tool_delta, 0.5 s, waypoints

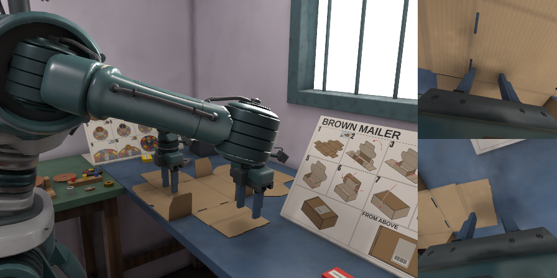R 94 393 805, -6 100 7, 56 9 -82, 51. L -134 430 1053, -1 100 0, 56 0 -83, 51. Base. Camera 451, 0 25 97, 100 2 0

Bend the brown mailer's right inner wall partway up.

R500503545500500500500 L500500510501501500500 B500500500
